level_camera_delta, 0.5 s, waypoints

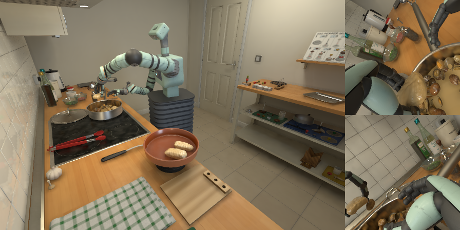R -494 422 1240, -26 10 -96, -97 0 26, 46, tips 13 10 104, 18 69 105, 3 69 105. L -539 384 1133, -13 98 -16, 79 1 -61, 30, tips 12 -13 104, 17 -56 105, 4 -56 105. Base. Camera 1437, 0 44 90, 100 1 0

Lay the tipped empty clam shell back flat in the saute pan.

R485492455500522500501t500500500i500500500 L508513489500475500485t500493499i500503500m500502500 B500500500
